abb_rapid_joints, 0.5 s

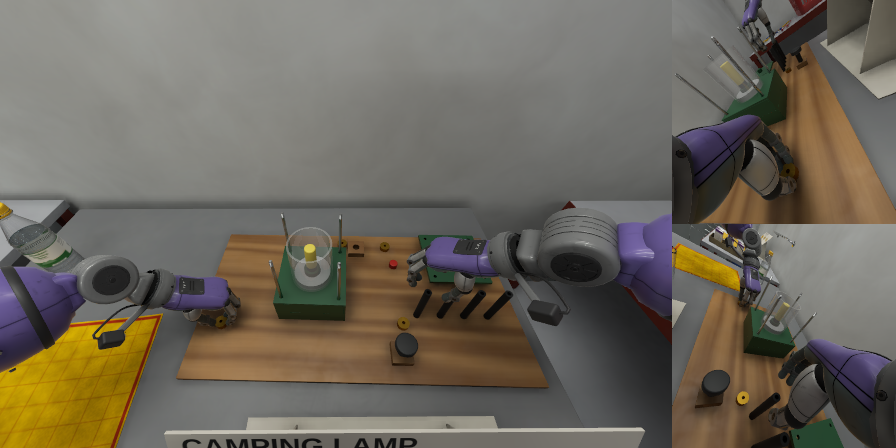R joints 112 73 -109 125 73 -31 1, 416 -173 860, 3 5 -100, 57 82 6, 44, tips 15 18 124, 24 78 126, 6 76 126, -10 40 66. L joints 59 70 -61 106 94 -41 -51, 401 236 756, 0 0 -100, -34 94 0, 15, tips 14 -27 124, 24 -59 125, 5 -56 126, -10 -43 56. Torso joints 408. Base. Head 0 47. Camera 174 0 1287, 68 0 -73, 0 -100 0
T_ROB_R: MoveAbsJ [112.1,73.1,-108.7,125.5,73.5,-31.0,0.6], vmax, fine, tool0;
T_ROB_R: g_MoveTo 43.5;
T_ROB_R: Set_thumb [15.2,18.3,124.4];
T_ROB_R: Set_index [23.8,78.0,125.8];
T_ROB_R: Set_middle [5.9,75.6,125.7];
T_ROB_R: Set_ring [-9.9,40.3,65.9];
T_ROB_L: MoveAbsJ [58.8,69.6,-60.7,106.5,93.7,-41.4,-51.5], vmax, fine, tool0;
T_ROB_L: g_MoveTo 15.0;
T_ROB_L: Set_thumb [14.0,-27.4,124.5];
T_ROB_L: Set_index [23.8,-58.9,125.4];
T_ROB_L: Set_middle [5.3,-55.9,125.8];
T_ROB_L: Set_ring [-9.9,-43.2,56.1];
Set_torso [407.5];
Set_base [0.0,0.0,0.0];
Set_head [0.1,47.0];

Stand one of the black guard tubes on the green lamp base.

T_ROB_R: MoveAbsJ [110.9,72.6,-109.0,124.8,72.1,-30.0,1.1], vmax, fine, tool0;
T_ROB_R: g_MoveTo 11.0;
T_ROB_R: Set_thumb [15.2,33.7,124.5];
T_ROB_R: Set_index [23.8,60.5,125.0];
T_ROB_R: Set_middle [5.9,59.2,125.7];
T_ROB_R: Set_ring [-9.9,40.2,66.0];
T_ROB_L: g_MoveTo 0.3;
T_ROB_L: Set_thumb [18.0,-47.4,118.5];
T_ROB_L: Set_index [21.7,-47.9,121.5];
T_ROB_L: Set_middle [6.3,-48.9,122.8];
T_ROB_L: Set_ring [-9.8,-42.8,56.1];
